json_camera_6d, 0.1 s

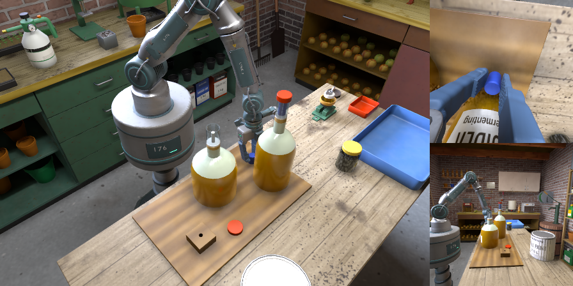R 153 50 1234, 8 80 60, 85 -37 37, 27. Camera 1813, -2 -72 -69
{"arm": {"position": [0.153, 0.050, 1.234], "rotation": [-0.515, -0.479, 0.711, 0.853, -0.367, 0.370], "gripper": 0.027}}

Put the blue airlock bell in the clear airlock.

{"arm": {"position": [0.148, 0.028, 1.208], "rotation": [-0.504, -0.485, 0.715, 0.860, -0.359, 0.362], "gripper": 0.022}}
